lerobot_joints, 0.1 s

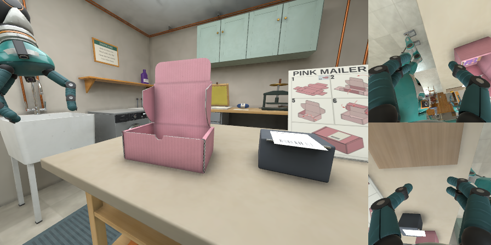R joints 79 104 -54 116 -74 78 38, 426 -371 103, 9 10 -99, -99 6 -8, 69, tips 0 -44 145, 12 42 146, -12 43 146. L joints 71 129 -65 110 -38 75 -25, 320 444 139, 1 -42 -91, 94 -30 15, 77, tips 0 48 145, 12 -46 147, -12 -47 146. Torso joints 429. Base. Head 26 10. Camera 186 40 161, 89 43 -17, 43 -90 0
{"right_j1.pos": 78.7, "right_j2.pos": 103.8, "right_j3.pos": -54.3, "right_j4.pos": 116.0, "right_j5.pos": -74.0, "right_j6.pos": 78.3, "right_j7.pos": 37.6, "right_grip.pos": 55, "right_thumb_x.pos": 0.0, "right_thumb_y.pos": -43.9, "right_thumb_z.pos": 145.3, "right_index_x.pos": 11.5, "right_index_y.pos": 42.5, "right_index_z.pos": 146.1, "right_middle_x.pos": -11.5, "right_middle_y.pos": 42.6, "right_middle_z.pos": 146.1, "left_j1.pos": 70.9, "left_j2.pos": 129.4, "left_j3.pos": -64.9, "left_j4.pos": 109.9, "left_j5.pos": -38.2, "left_j6.pos": 74.8, "left_j7.pos": -25.5, "left_grip.pos": 61, "left_thumb_x.pos": 0.0, "left_thumb_y.pos": 47.7, "left_thumb_z.pos": 145.2, "left_index_x.pos": 11.5, "left_index_y.pos": -46.0, "left_index_z.pos": 146.7, "left_middle_x.pos": -11.5, "left_middle_y.pos": -46.5, "left_middle_z.pos": 146.4, "t1.pos": 429.0, "forward.pos": 0.0, "left.pos": 0.0, "turn_left.pos": 0.0, "pan.pos": 25.6, "tilt.pos": 9.9}

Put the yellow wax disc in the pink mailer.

{"right_j1.pos": 75.1, "right_j2.pos": 109.0, "right_j3.pos": -55.7, "right_j4.pos": 110.3, "right_j5.pos": -70.1, "right_j6.pos": 75.7, "right_j7.pos": 36.6, "right_grip.pos": 55, "right_thumb_x.pos": 0.0, "right_thumb_y.pos": -44.2, "right_thumb_z.pos": 145.3, "right_index_x.pos": 11.5, "right_index_y.pos": 42.8, "right_index_z.pos": 146.2, "right_middle_x.pos": -11.5, "right_middle_y.pos": 43.0, "right_middle_z.pos": 146.1, "left_j1.pos": 70.8, "left_j2.pos": 129.4, "left_j3.pos": -64.8, "left_j4.pos": 110.0, "left_j5.pos": -38.3, "left_j6.pos": 74.8, "left_j7.pos": -25.4, "left_grip.pos": 61, "left_thumb_x.pos": 0.0, "left_thumb_y.pos": 48.1, "left_thumb_z.pos": 145.0, "left_index_x.pos": 11.5, "left_index_y.pos": -46.3, "left_index_z.pos": 146.7, "left_middle_x.pos": -11.5, "left_middle_y.pos": -46.2, "left_middle_z.pos": 146.4, "t1.pos": 429.0, "forward.pos": -0.1, "left.pos": 0.2, "turn_left.pos": 0.0, "pan.pos": 25.5, "tilt.pos": 9.9}
